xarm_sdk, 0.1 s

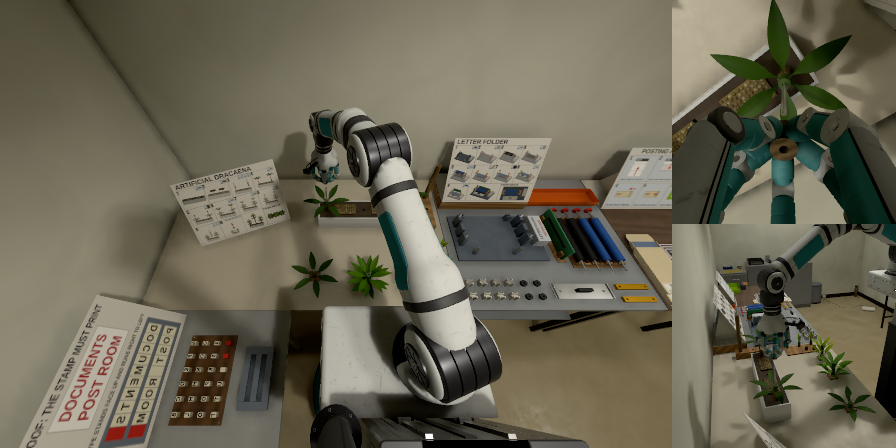R 714 230 289, -1 0 -100, 100 0 -1, 16, tips 0 -16 146, 14 -5 146, 9 13 146, -10 13 145, -15 -5 146. Base. Head 0 57. Camera 14 189 1048, 54 0 -84, 0 -100 0
arm.set_servo_cartesian([713.6, 229.6, 289.5, -179.6, 0.2, 90.0])
arm.set_gripper_position(85)
arm.move_thumb(0.0, -15.6, 146.0)
arm.move_index(14.4, -4.6, 145.6)
arm.move_middle(9.1, 12.9, 145.6)
arm.move_ring(-10.3, 12.6, 145.4)
arm.move_little(-14.5, -5.1, 145.5)
base.move(0.0, 0.0, 0.0)
head.move(0.0, 57.3)

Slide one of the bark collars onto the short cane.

arm.set_servo_cartesian([713.6, 229.1, 281.8, -179.8, -0.1, 90.0])
arm.set_gripper_position(4)
arm.move_thumb(0.0, -6.9, 140.9)
arm.move_index(3.4, -0.1, 139.4)
arm.move_middle(4.0, 2.9, 139.6)
arm.move_ring(-4.0, 2.5, 138.9)
arm.move_little(-4.5, -2.4, 140.3)
base.move(-0.1, -0.1, 0.0)
